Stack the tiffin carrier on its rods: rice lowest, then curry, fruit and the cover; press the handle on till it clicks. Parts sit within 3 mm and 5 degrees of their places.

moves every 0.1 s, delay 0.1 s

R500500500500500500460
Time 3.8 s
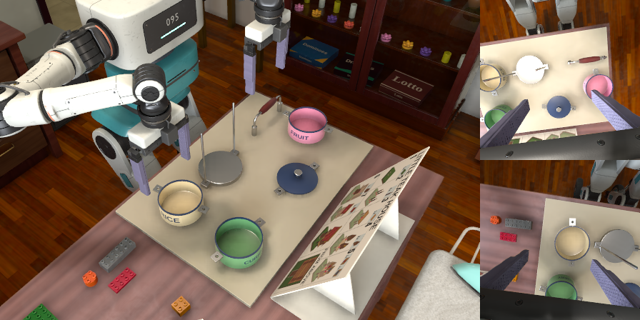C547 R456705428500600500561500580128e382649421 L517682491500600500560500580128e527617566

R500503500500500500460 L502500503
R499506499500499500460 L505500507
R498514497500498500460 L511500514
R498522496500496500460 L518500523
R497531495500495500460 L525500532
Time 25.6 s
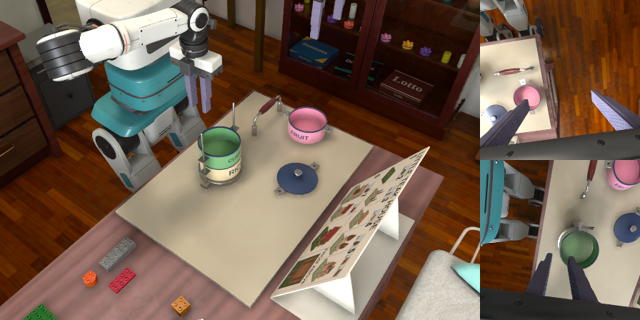C547 R473697482500600500582500443032e417624432 L565682555500600500560500580128e536633622

R500488500
R500495500
hold
hold
B500500505
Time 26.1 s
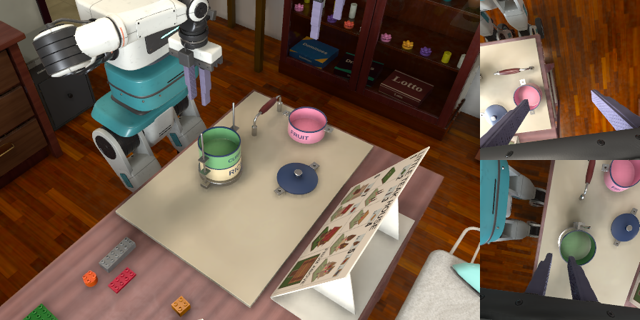C547 R473692482500600500582500443032e416622433 L565682555500600500560500580128e536633622

B500500519
L500500501 B500500537
R501500501500499500500 B500500549
L500500502 B500500550
B500500540
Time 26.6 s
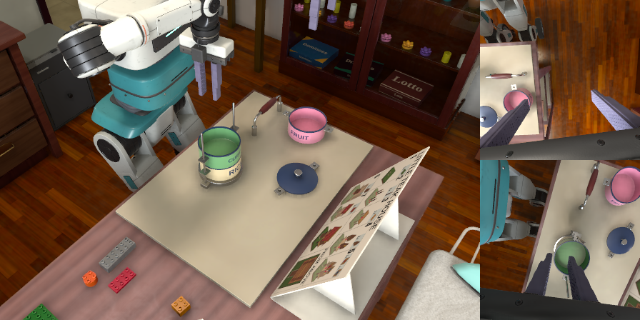C547 R481692489500600500589500454032e428622433 L564682572500600500551500586128e528633632

B500500522
L500500498
hold
hold
L500500500
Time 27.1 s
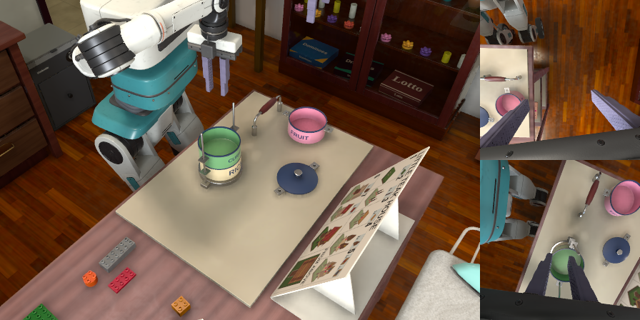C547 R485692492500600500591500459032e437622434 L562682579500600500546500589128e522633640

hold
hold
R504500500500498500500
R508500501500496500500
R515501503500492500500
R523503504500488500500
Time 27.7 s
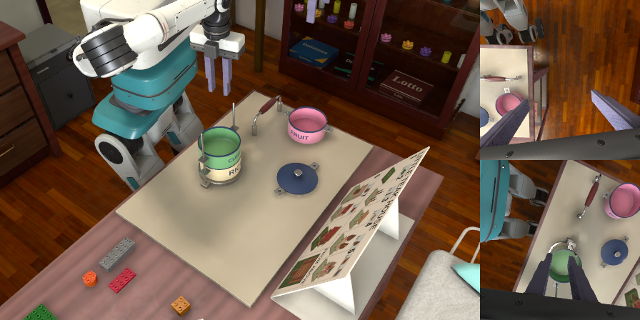C547 R487692492500600500593500463032e438622434 L562682579500600500546500589128e522633640

R529506505500484500500
R532507506500482500500
R532509506500481499500
R532512506500481499500
R532514505500481499500
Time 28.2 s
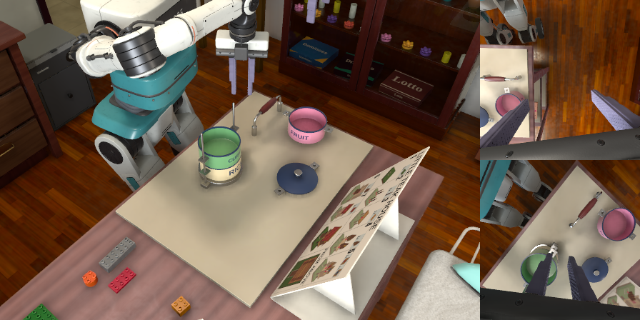C547 R503696495500600500600500495032e451627439 L562682579500600500546500589128e522633640

R531515505500481499500
R530517505500481499500e521511514
R530518505500482500500
R530519505500482499500
R529520505500481499500
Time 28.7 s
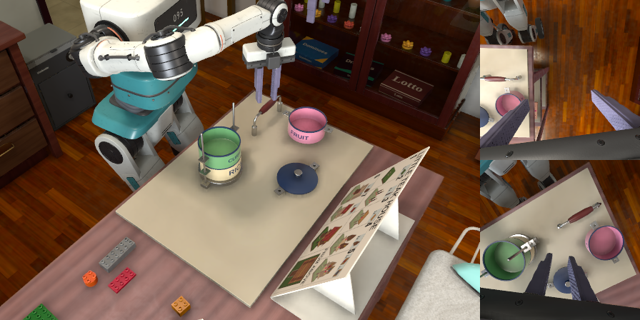C547 R520705498499600500596501529032e464634447 L562682579500600500546500589128e522633640

R528521505500481499500
R528522505500481499500
R528522505500481499500
R527522504500481499500
R525523504500481499500
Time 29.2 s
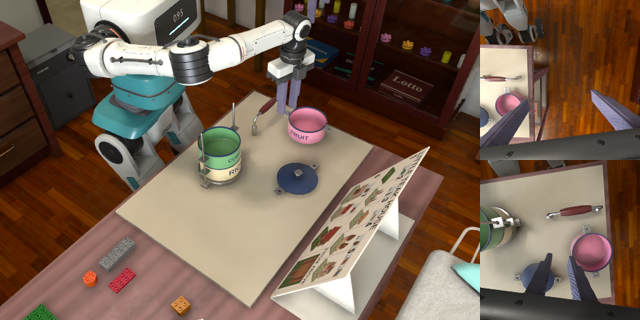C547 R535717501499600500579500562032e474644456 L562682579500600500546500589128e522633640

R523524504500482499500
R518522503500484499500
R514520502500486499500
R508515501500490499500
R504509501499494500500
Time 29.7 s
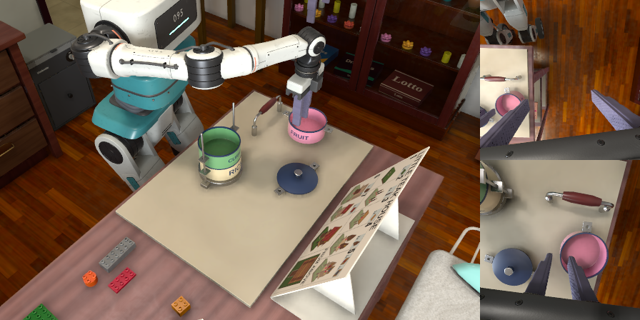C547 R545729502500600500557500582032e480654465 L562682579500600500546500589128e522633640

R501504500
R500501501500499500500
R500500500
hold
hold
R500504500
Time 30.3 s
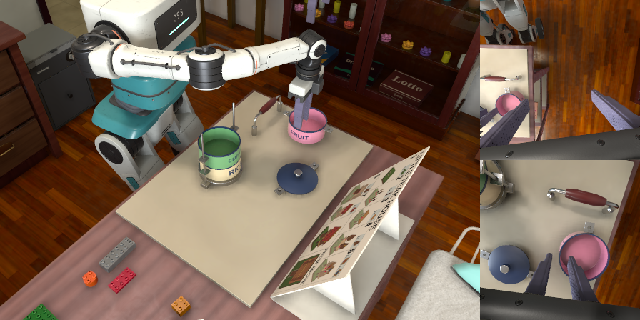C547 R546731502500600500553500585032e481655466 L562682579500600500546500589128e522633640

R500509500
R499517500
R499522500
R500523500
R501520500
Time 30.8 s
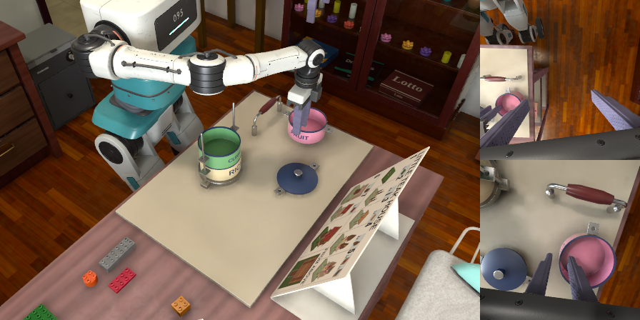C547 R546739502499600500553500584032e481659466 L562682579500600500546500589128e522633640

R500516500
R500511499
R500506499
hold
R500500500
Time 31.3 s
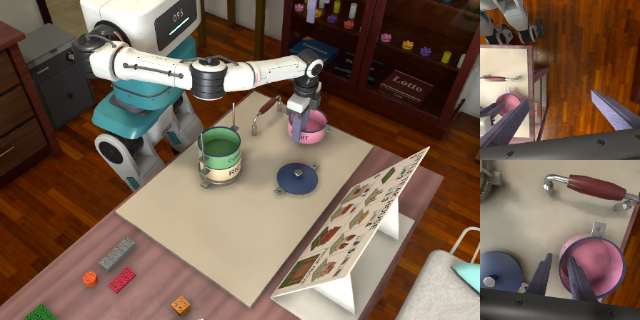C547 R546745502500600500553500585032e481663467 L562682579500600500546500589128e522633640

R500500500500500500468
hold
hold
hold
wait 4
R500494500
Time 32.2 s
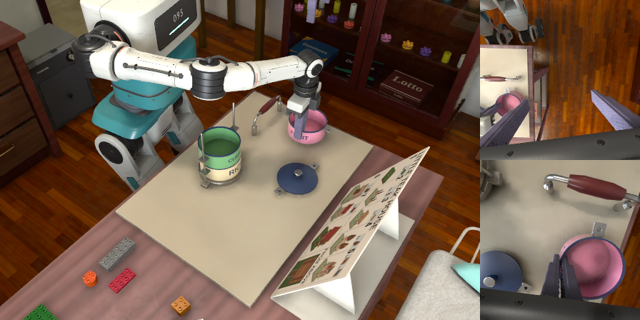C547 R546745502500600500553500585004e481663467 L562682579500600500546500589128e522633640

R499487500
R497475500500502499500
R494465499500505499500
R487457496501510500500
R480456494501515501500e487470481
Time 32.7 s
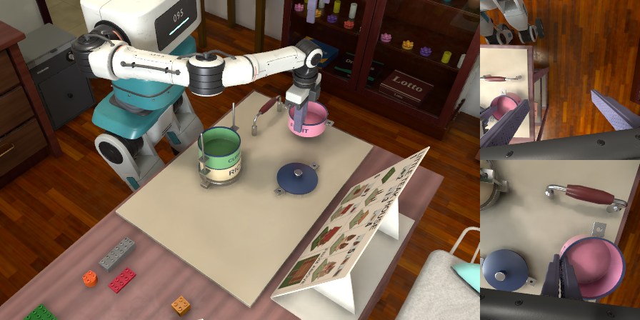C547 R545735502501600499556500583004e480657464 L562682579500600500546500589128e522633640

R477458493500518501500e484469481
R475462493500519501500
R475465494500519501500
R475468493500519501500
R475470493500519500500
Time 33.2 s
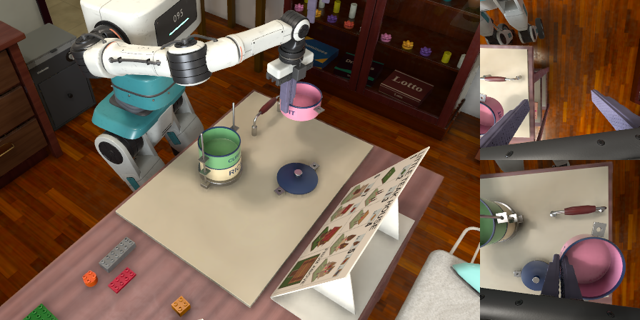C547 R532713498500600500580500560004e472642454 L562682579500600500546500589128e522633640

R475471493501519500500
R474473493501519501500
R473476493500518501500
R473479493500518500500
R472481492500519500500e477483488
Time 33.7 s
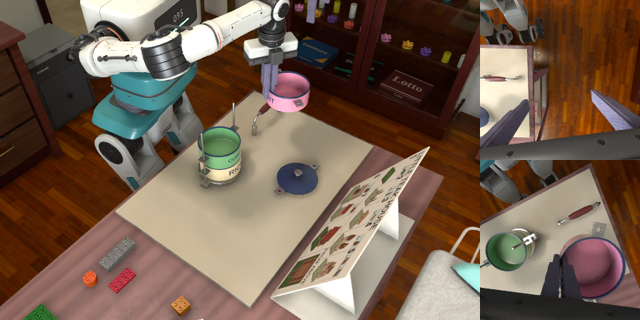C547 R518698495500600500596500528004e461632445 L562682579500600500546500589128e522633640

R470484491500519501500
R469486491500519501500
R468488491500519501500
R468491491500518500500
R467494491500518500500
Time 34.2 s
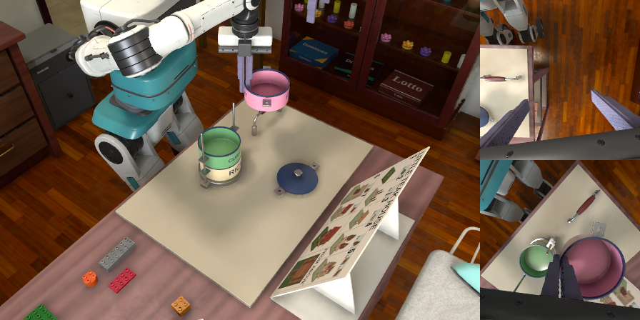C547 R502690490500600500600500492004e447625438 L562682579500600500546500589128e522633640

R466496491500519501500
R464498490500519501500e468495488
R464500490500518500500
R467501491500516500500
R473502492500514501500
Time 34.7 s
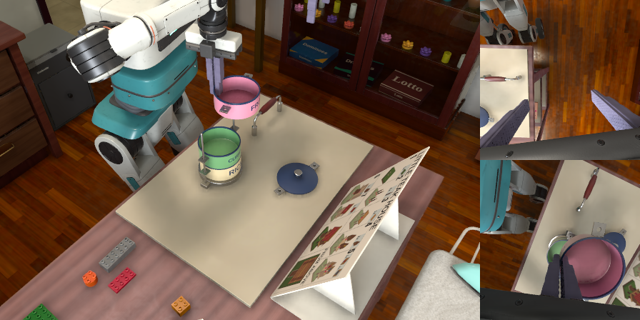C547 R483688485500600500591500458004e430623430 L562682579500600500546500589128e522633640

R481502495500510501500
R489501497500506500500
R495500498
hold
R500500500
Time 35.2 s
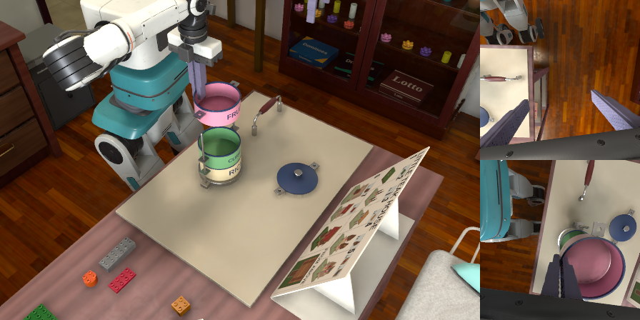C547 R473689482500600500583500444004e422624427 L562682579500600500546500589128e522633640

hold
R500501500
R500505500
R500511500
R500518500
R500523500
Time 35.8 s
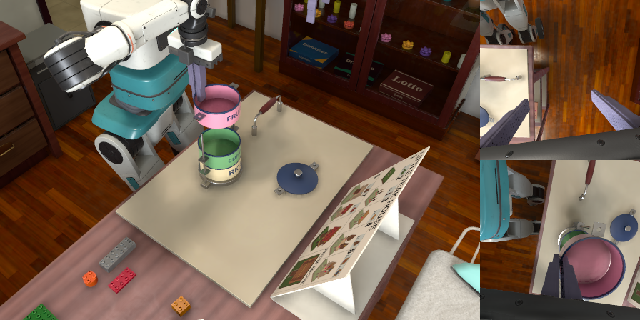C547 R473691482500600500583500444004e422625427 L562682579500600500546500589128e522633640

R500523500e504505498
R500521500e504503500
R500516500
R500511500
R500508500
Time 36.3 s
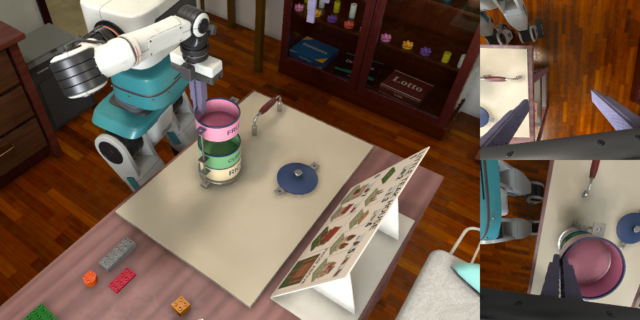C547 R473703482500600500583500444004e424628425 L562682579500600500546500589128e522633640

R500508500
R501514500
R500520500
R500520500
R500517500
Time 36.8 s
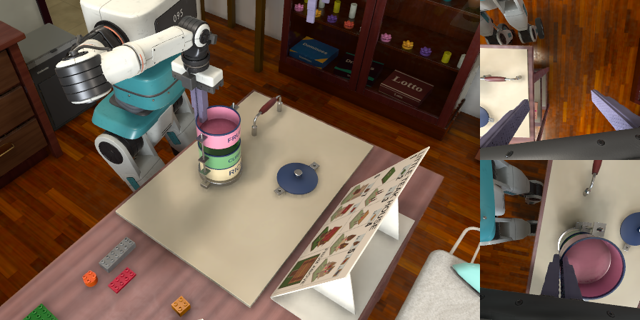C547 R473710482500600500583500444004e426631424 L562682579500600500546500589128e522633640

R500512500
R500508501500500500528
hold
R500501500
hold
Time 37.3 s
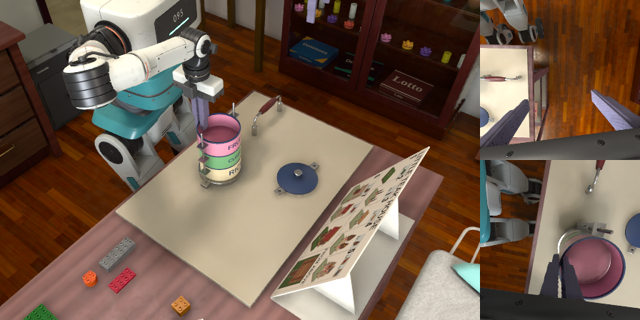C547 R473716482500600500583500444017e428634424 L562682579500600500546500589128e522633640

hold
hold
R500494500
R500487500
R501478500e493489503
